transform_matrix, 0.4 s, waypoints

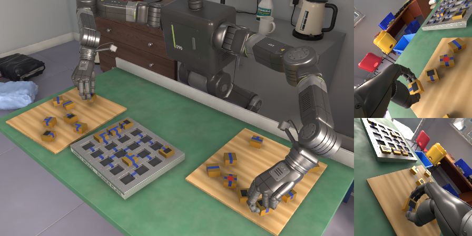R 503 -154 48, 0 0 -100, 84 55 0, 31, tips 15 24 124, 24 69 125, 6 70 125, -10 41 57, -22 41 52. L 509 646 50, 0 0 -100, -90 43 0, 31, tips 15 -24 124, 24 -70 125, 6 -70 125, -9 -41 57, -21 -39 52. Base. Camera 1071 874 704, -59 -57 -57, -69 72 0
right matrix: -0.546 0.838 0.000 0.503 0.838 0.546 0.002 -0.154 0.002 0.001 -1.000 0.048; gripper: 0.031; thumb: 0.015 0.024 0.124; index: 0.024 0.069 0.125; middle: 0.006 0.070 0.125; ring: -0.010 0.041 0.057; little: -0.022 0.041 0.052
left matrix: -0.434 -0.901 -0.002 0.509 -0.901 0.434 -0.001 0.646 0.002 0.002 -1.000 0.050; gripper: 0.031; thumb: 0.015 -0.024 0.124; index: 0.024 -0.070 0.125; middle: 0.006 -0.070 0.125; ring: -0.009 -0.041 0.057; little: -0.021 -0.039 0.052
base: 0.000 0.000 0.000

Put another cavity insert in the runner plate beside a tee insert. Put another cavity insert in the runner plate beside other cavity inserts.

right matrix: -0.732 0.681 -0.002 0.521 0.681 0.732 0.001 -0.078 0.002 0.000 -1.000 0.077; gripper: 0.016; thumb: 0.018 0.051 0.116; index: 0.022 0.055 0.121; middle: 0.006 0.058 0.120; ring: -0.010 0.043 0.056; little: -0.022 0.042 0.051
left matrix: -0.337 -0.942 -0.001 0.511 -0.942 0.337 -0.003 0.548 0.003 0.000 -1.000 0.082; gripper: 0.016; thumb: 0.018 -0.049 0.116; index: 0.022 -0.055 0.122; middle: 0.005 -0.058 0.121; ring: -0.011 -0.043 0.056; little: -0.021 -0.040 0.051
